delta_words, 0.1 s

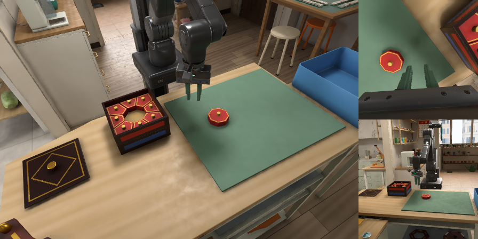R 24 485 580, -1 100 1, -99 -1 17, 26. Base. Camera 616, -4 72 69, 100 6 0

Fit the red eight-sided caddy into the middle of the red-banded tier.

R right 45 down 18 tipaway 0 open 1 B500500500
